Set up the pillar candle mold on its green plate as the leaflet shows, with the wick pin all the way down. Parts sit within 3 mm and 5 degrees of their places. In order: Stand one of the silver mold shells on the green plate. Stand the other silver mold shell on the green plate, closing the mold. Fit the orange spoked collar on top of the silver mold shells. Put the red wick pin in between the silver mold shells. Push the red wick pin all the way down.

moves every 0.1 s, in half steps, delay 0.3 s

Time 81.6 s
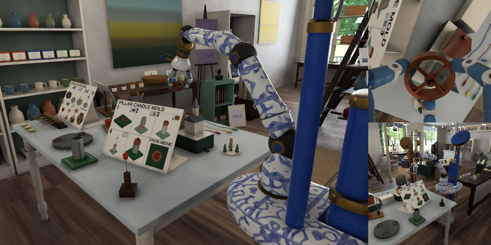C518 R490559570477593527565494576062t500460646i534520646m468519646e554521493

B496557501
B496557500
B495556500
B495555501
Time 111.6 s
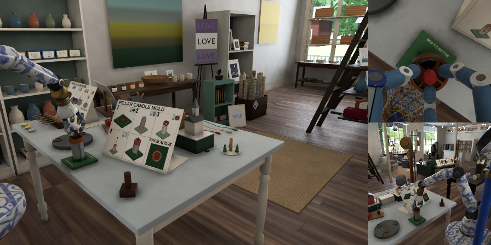C518 R371608548510596525581507442029t500476646i520511646m481511646e339513463

Rt500505500i496498500m504498500
Rt500506500i496498500m504497500
Rt500505500i496498500m504498500
Rt500505500i496497500m504498500
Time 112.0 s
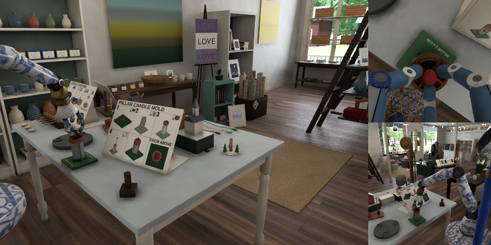C518 R371608548510596525581507442023t500481647i517510646m483510647e339513463

Rt500503498i497498498m503498498
Rt500507496i490494495m509494495
Rt500512493i485491490m515491490
Rt500513493i484491490m516491490
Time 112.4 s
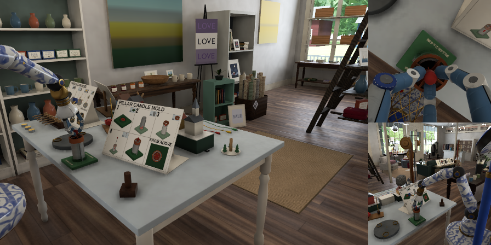C518 R371608548510596526581507442016t500485647i514509647m486508647e339513463

Rm515491491
Rt500512494
hold
hold
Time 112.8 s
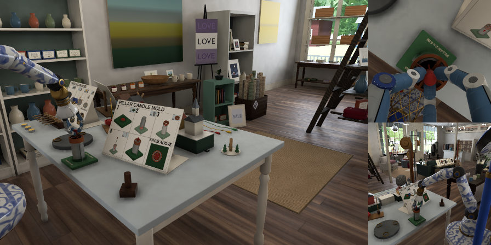C518 R371608548510596525581507442013t500486646i513508646m487508646e339513463

R500490500502500502500
R502482500506500502500
R502480496510500504500
R502484494512502504500
hold
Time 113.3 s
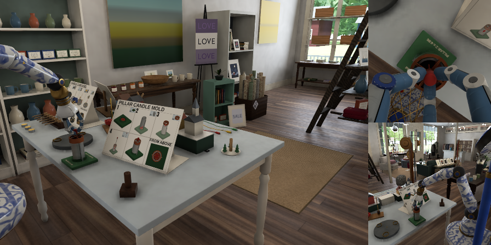C518 R371607548509596526581508442013t500486646i513508646m487508646e339513462

R502496498
hold
hold
R500508500i486490491
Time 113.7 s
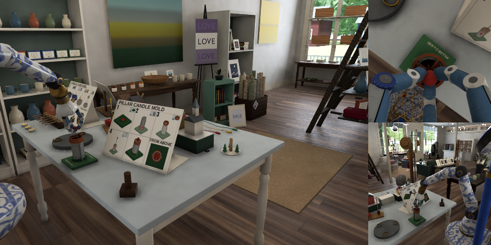C518 R371604547508594532581513442013t500486646i513508646m487507646e339512458

R500516500
R500520500
R500520500
R500520500
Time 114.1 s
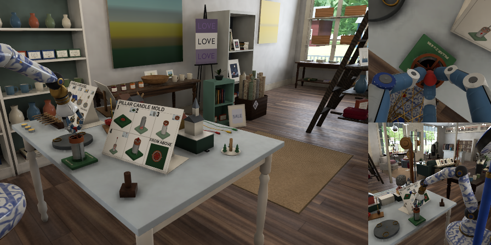C518 R371605547508594532581513442013t500486646i513508646m487507646e339512458

R500518500
R500512498
hold
hold
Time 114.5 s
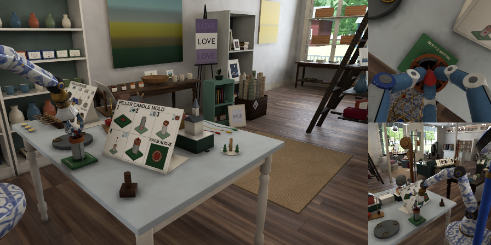C518 R371609547507594532581513442013t500486646i513508646m487507646e339512460

R500500500
Rt500509496i489493494m511493494
Rt500503499i496498498m504498498
Rt500499500i501500500m499500500
Rt500499500i501501500m499501500
Rt500498500i501501500m498501500
Rt500498500i502501500m498501500
Rt500494500i505503500m495503500
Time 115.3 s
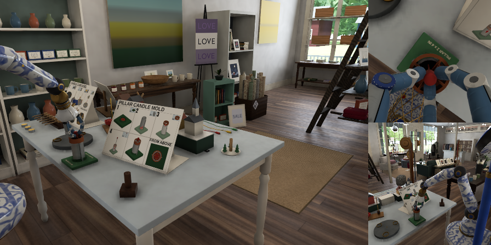C518 R371610547508594532581513442016t500484647i514509646m486508646e340512460

Rt500491500i507504500m493504500
hold
hold
hold
hold
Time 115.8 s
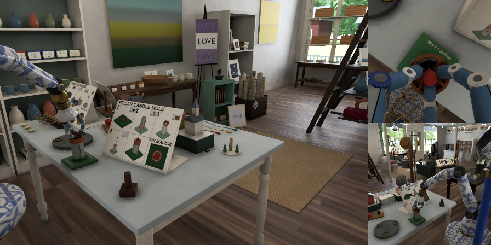C518 R371610547508594532581513442026t500479647i518511646m482511646e340513460

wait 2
R500484500t500494500i506503500m494503500
R500466500500498502500t500490500i509505500m491505500
R500450500
R500440500
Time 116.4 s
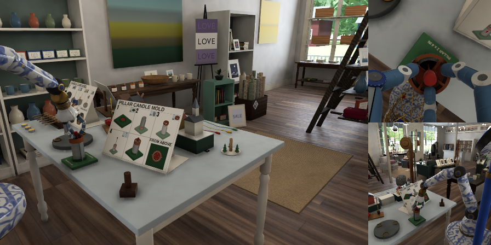C518 R371610547508594532581513442035t500474647i522513646m478513646e340513460

R498426494
R496418488
R494422484
R494434482
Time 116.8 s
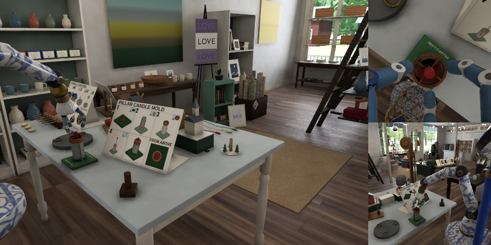C518 R371601547507594532581514443054t500465647i530518646m470517646e338511457

R494450486
R496464490
R498482496
hold
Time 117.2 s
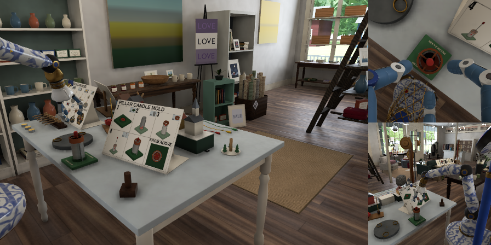C518 R370585544507594532581514443055t500464647i531518646m469518646e335509450

hold
R500500500
hold
hold
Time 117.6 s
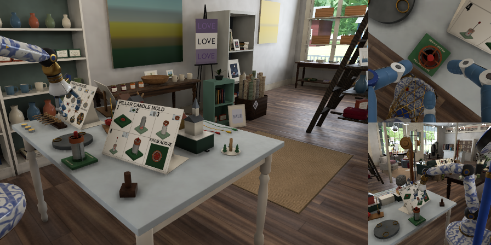C518 R369580542507594532581514443055t500464647i531518646m469518646e334508448

hold
hold
hold
hold
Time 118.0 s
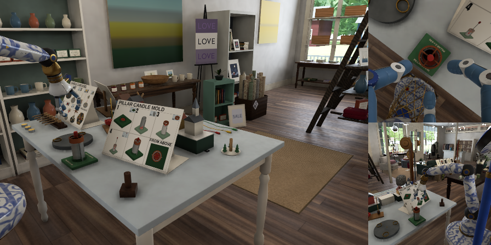C518 R369580542507595532581514443055t500464647i531518646m469518646e334508448

hold
hold
hold
hold
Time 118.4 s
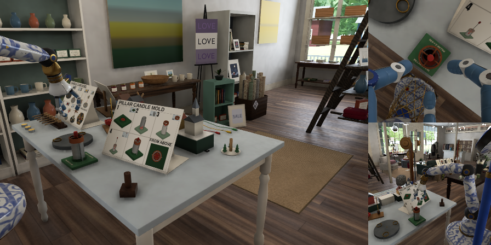C518 R369580542507595532581514443055t500464647i531518646m469518646e334508448

done
